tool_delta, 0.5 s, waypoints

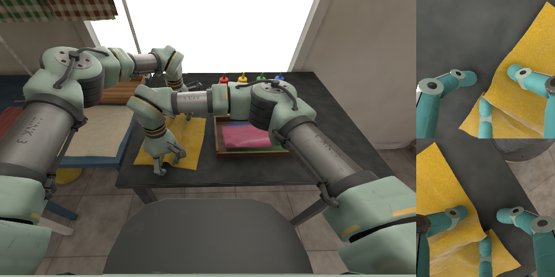R -143 496 301, -1 100 -8, -92 -4 -39, 45, tips 0 -34 146, 22 12 146, -28 16 145. L -117 496 550, 1 100 7, 80 3 -59, 45, tips 0 40 146, 19 -11 146, -26 -15 146. Base. Head 0 50. Camera 511, 0 77 64, 100 0 0

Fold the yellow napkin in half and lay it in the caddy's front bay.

R495501504500501499475t500513498i488493496m510494497 L495499504501500500475t500487498i489506496m511506497 B500500500
